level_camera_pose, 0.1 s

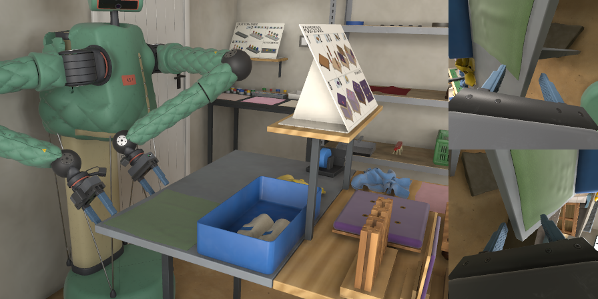R -348 576 1194, 63 71 -33, 62 -71 -33, 69. L -223 574 1438, 62 71 -34, -62 71 33, 70. Base. Camera 1385, 1 28 96, 100 -2 0
R413644549563571467562429467069 L444643610562571466438571533070 B500500500

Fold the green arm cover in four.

R413647548563571467562429467075 L445647609562571466438571533076
